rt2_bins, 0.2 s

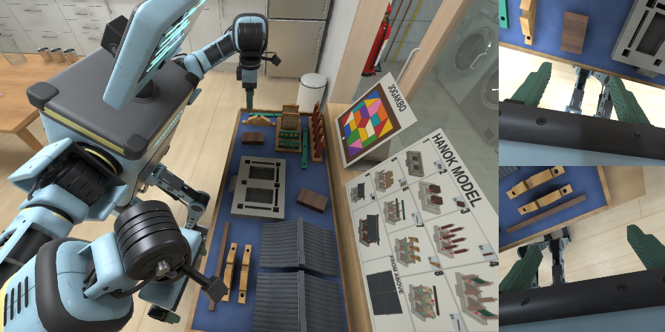R 402 -362 1030, 0 1 -100, -1 -100 -1, 110. L 358 251 1037, 0 -1 -100, 21 -98 0, 75. Base. Camera 549 -438 1506, -18 62 -76, 96 27 -1

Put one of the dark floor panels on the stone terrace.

0 128 128 128 128 128 128 0 128 140 95 127 128 133 81 128 128 128
